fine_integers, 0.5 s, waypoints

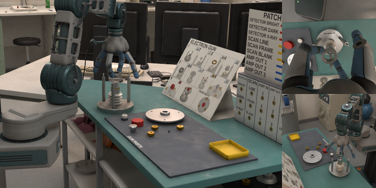R 411 383 163, 0 0 -100, 54 84 0, 46, tips 0 -33 156, 98 0 156, 0 32 157, -97 0 156. Base. Camera 217 -1446 625, 16 94 -29, 99 -16 2
41111,38298,16284,-8757,-30159,-53,4571,0,-3261,15609,9782,0,15575,0,3209,15658,-9742,0,15592,0,0,0

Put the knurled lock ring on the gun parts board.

43726,18725,17675,-11203,-29351,29,3128,0,-1881,15123,9750,0,15597,0,926,14702,-9713,0,15610,-1,0,3
